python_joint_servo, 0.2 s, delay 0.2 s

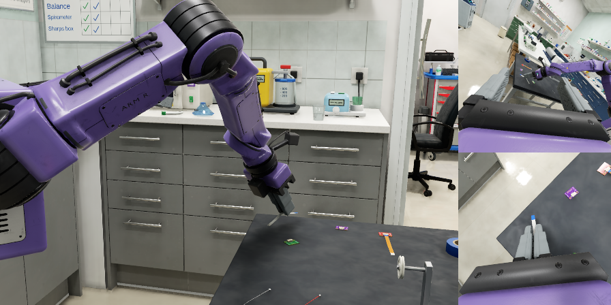R joints 125 14 38 91 81 38 59, 644 -87 44, 56 8 -82, 15 -99 0, 7. L joints 135 97 53 118 -8 -44 146, 500 263 266, 53 -85 -7, -76 -51 40, 94. Torso joints 653. Camera 1 -872 380, 52 83 -21, 85 -53 1
right.servo_j([2.183, 0.240, 0.656, 1.594, 1.419, 0.670, 1.033])
right.gripper.move(0.007)
left.servo_j([2.353, 1.697, 0.932, 2.055, -0.142, -0.776, 2.551])
left.gripper.move(0.094)
torso.move(0.653)

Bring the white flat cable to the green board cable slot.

right.servo_j([2.231, 0.047, 0.626, 1.561, 1.374, 0.969, 1.483])
right.gripper.move(0.008)
